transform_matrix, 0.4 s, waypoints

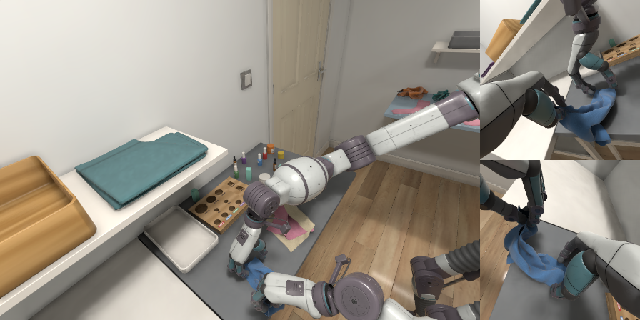R 767 205 45, -16 -18 -97, 66 72 -24, 55, tips 21 20 153, 30 96 155, 6 96 154. L 693 332 91, 37 2 -93, -93 -4 -37, 0, tips 24 -54 151, 34 -70 155, 6 -65 152. Base. Camera 632 605 755, 27 -78 -57, -96 -27 -9
right matrix: -0.738 0.655 -0.159 0.767 0.674 0.717 -0.177 0.205 -0.001 -0.238 -0.971 0.045; gripper: 0.055; thumb: 0.021 0.020 0.153; index: 0.030 0.096 0.155; middle: 0.006 0.096 0.154
left matrix: 0.045 -0.929 0.368 0.693 -0.999 -0.043 0.015 0.332 0.001 -0.368 -0.930 0.091; gripper: 0.000; thumb: 0.024 -0.054 0.151; index: 0.034 -0.070 0.155; middle: 0.006 -0.065 0.152
base: 0.000 0.000 0.000

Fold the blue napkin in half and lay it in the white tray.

right matrix: -0.752 0.638 -0.163 0.763 0.659 0.729 -0.185 0.202 0.001 -0.246 -0.969 0.032; middle: 0.006 0.095 0.154
left matrix: 0.045 -0.929 0.367 0.694 -0.999 -0.042 0.016 0.333 0.001 -0.368 -0.930 0.091; thumb: 0.026 -0.083 0.136; index: 0.029 -0.046 0.143; middle: 0.006 -0.058 0.149
